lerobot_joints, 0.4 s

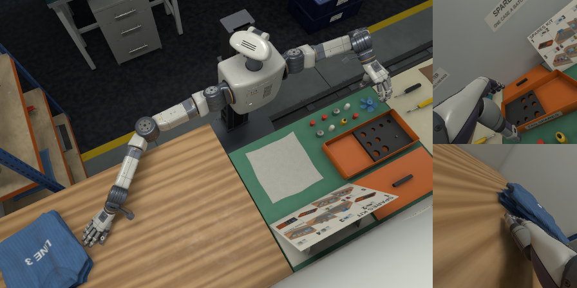R joints 111 95 -112 52 60 -45 39, 343 -930 766, 7 -22 -97, 34 -91 23, 29, tips 55 104 74, 26 142 99, 4 153 102, -17 145 98, -39 120 89. L joints 108 81 -55 124 81 -92 43, 437 357 1053, 34 2 -94, -94 -5 -34, 96, tips 15 12 123, 21 -105 124, 4 -107 126, -12 -107 122, -27 -101 104. Torso joints 457. Base. Camera 817 -552 2201, -39 17 -91, 47 88 -4
{"right_j1.pos": 111.1, "right_j2.pos": 95.4, "right_j3.pos": -112.4, "right_j4.pos": 51.9, "right_j5.pos": 59.7, "right_j6.pos": -44.9, "right_j7.pos": 39.3, "right_grip.pos": 30, "right_thumb_x.pos": 55.4, "right_thumb_y.pos": 103.7, "right_thumb_z.pos": 74.2, "right_index_x.pos": 26.2, "right_index_y.pos": 141.8, "right_index_z.pos": 99.3, "right_middle_x.pos": 3.9, "right_middle_y.pos": 153.0, "right_middle_z.pos": 102.4, "right_ring_x.pos": -17.5, "right_ring_y.pos": 144.9, "right_ring_z.pos": 97.5, "right_little_x.pos": -38.9, "right_little_y.pos": 120.4, "right_little_z.pos": 88.7, "left_j1.pos": 107.6, "left_j2.pos": 81.2, "left_j3.pos": -54.7, "left_j4.pos": 124.2, "left_j5.pos": 81.4, "left_j6.pos": -91.7, "left_j7.pos": 42.6, "left_grip.pos": 100, "left_thumb_x.pos": 15.0, "left_thumb_y.pos": 12.3, "left_thumb_z.pos": 123.0, "left_index_x.pos": 21.3, "left_index_y.pos": -105.0, "left_index_z.pos": 124.5, "left_middle_x.pos": 4.0, "left_middle_y.pos": -106.6, "left_middle_z.pos": 125.6, "left_ring_x.pos": -12.5, "left_ring_y.pos": -106.9, "left_ring_z.pos": 121.7, "left_little_x.pos": -27.0, "left_little_y.pos": -101.2, "left_little_z.pos": 103.9, "t1.pos": 456.8, "forward.pos": 0.0, "left.pos": 0.0, "turn_left.pos": 0.0}

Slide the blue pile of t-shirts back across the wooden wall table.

{"right_j1.pos": 111.0, "right_j2.pos": 94.9, "right_j3.pos": -112.6, "right_j4.pos": 50.9, "right_j5.pos": 60.4, "right_j6.pos": -44.6, "right_j7.pos": 38.9, "right_grip.pos": 30, "right_thumb_x.pos": 54.9, "right_thumb_y.pos": 103.7, "right_thumb_z.pos": 74.6, "right_index_x.pos": 26.1, "right_index_y.pos": 141.8, "right_index_z.pos": 98.3, "right_middle_x.pos": 2.9, "right_middle_y.pos": 155.0, "right_middle_z.pos": 100.4, "right_ring_x.pos": -18.2, "right_ring_y.pos": 144.6, "right_ring_z.pos": 97.4, "right_little_x.pos": -38.9, "right_little_y.pos": 120.5, "right_little_z.pos": 88.6, "left_j1.pos": 107.6, "left_j2.pos": 81.1, "left_j3.pos": -54.7, "left_j4.pos": 124.2, "left_j5.pos": 81.4, "left_j6.pos": -91.7, "left_j7.pos": 42.6, "left_grip.pos": 100, "left_thumb_x.pos": 15.1, "left_thumb_y.pos": 12.3, "left_thumb_z.pos": 123.0, "left_index_x.pos": 21.5, "left_index_y.pos": -105.6, "left_index_z.pos": 124.1, "left_middle_x.pos": 4.0, "left_middle_y.pos": -106.8, "left_middle_z.pos": 125.6, "left_ring_x.pos": -12.4, "left_ring_y.pos": -106.9, "left_ring_z.pos": 121.8, "left_little_x.pos": -27.7, "left_little_y.pos": -104.1, "left_little_z.pos": 102.0, "t1.pos": 456.8, "forward.pos": 0.0, "left.pos": 0.0, "turn_left.pos": 0.0}
